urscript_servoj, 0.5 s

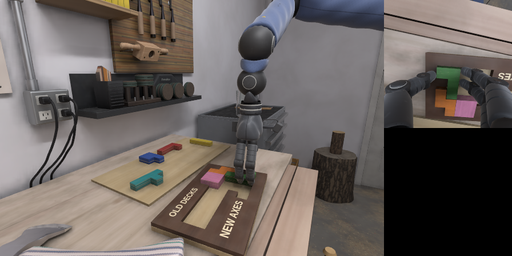R joints 112 28 -121 126 -63 5 90, 587 -91 47, -1 0 -100, -7 100 0, 55, tips 0 -39 177, 15 39 178, -15 38 178. Torso joints 724. Camera 456 491 329, 47 -85 -24, -88 -48 -2
servoj([1.9611, 0.4835, -2.1146, 2.1993, -1.0910, 0.0903, 1.5730])
rq_move(163)
set_thumb([0.000, -0.039, 0.177])
set_index([0.015, 0.039, 0.178])
set_middle([-0.015, 0.038, 0.178])
set_torso([0.724])

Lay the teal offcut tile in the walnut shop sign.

servoj([1.9807, 0.4797, -2.0874, 2.1771, -1.1136, 0.1361, 1.6452])
rq_move(134)
set_thumb([0.000, -0.047, 0.177])
set_index([0.015, 0.047, 0.178])
set_middle([-0.015, 0.047, 0.178])
